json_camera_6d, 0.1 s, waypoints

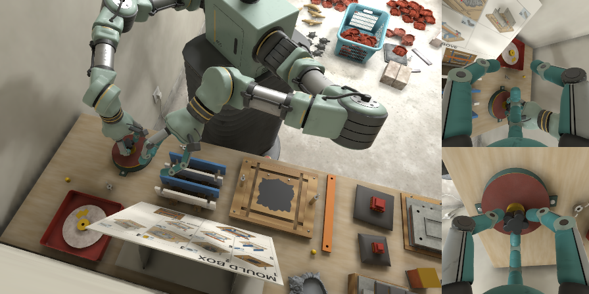R -306 -12 902, -2 50 87, -78 53 -33, 38, tips 0 -27 147, 23 13 147, -24 14 147. L -158 32 653, -68 69 24, -45 -13 -89, 52, tips 0 34 147, 30 -17 147, -29 -17 147. Base. Camera 856, 3 -50 -86
{"right": {"position": [-0.306, -0.012, 0.902], "rotation": [0.624, 0.684, -0.377, -0.781, 0.532, -0.327], "gripper": 0.038, "thumb": [0.000, -0.027, 0.147], "index": [0.023, 0.013, 0.147], "middle": [-0.024, 0.014, 0.147]}, "left": {"position": [-0.158, 0.032, 0.653], "rotation": [0.582, 0.709, -0.399, -0.446, -0.132, -0.885], "gripper": 0.052, "thumb": [0.000, 0.034, 0.147], "index": [0.030, -0.017, 0.147], "middle": [-0.029, -0.017, 0.147]}, "base": [0.000, 0.000, 0.000]}

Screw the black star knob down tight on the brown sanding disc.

{"right": {"position": [-0.305, -0.012, 0.902], "rotation": [0.624, 0.685, -0.377, -0.781, 0.532, -0.327], "gripper": 0.029, "thumb": [0.000, -0.022, 0.146], "index": [0.018, 0.010, 0.145], "middle": [-0.018, 0.010, 0.145]}, "left": {"position": [-0.158, 0.032, 0.653], "rotation": [0.572, 0.717, -0.397, -0.447, -0.133, -0.885], "gripper": 0.052, "thumb": [0.000, 0.035, 0.147], "index": [0.030, -0.017, 0.147], "middle": [-0.029, -0.017, 0.147]}, "base": [0.000, 0.000, 0.000]}
